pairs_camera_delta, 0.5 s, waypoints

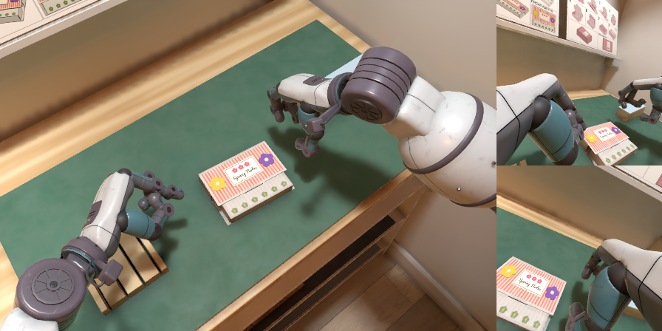R 80 -63 837, -11 57 81, -50 -74 45, 31, tips 24 22 136, 24 94 138, 9 54 92. L -126 52 739, 68 -2 73, 31 91 -26, 0, tips 30 -54 100, 26 -59 153, 9 -54 93. Base. Camera 1579, -2 -54 -84

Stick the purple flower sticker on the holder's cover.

R: position x=+6 y=+0 z=-18 grip=+3 thumb thumb_x=-2 thumb_y=-4 thumb_z=+6 index index_x=-1 index_y=+3 index_z=+5 middle middle_x=+0 middle_y=+0 middle_z=+0 | L: position x=+6 y=+7 z=-33 rotation rx=+0.0 ry=+0.1 rz=+0.0 thumb thumb_x=+0 thumb_y=-1 thumb_z=+0 index index_x=-1 index_y=-1 index_z=+0 middle middle_x=+0 middle_y=+0 middle_z=+0 | base forward=+0 left=+0 turn_left=+0.0
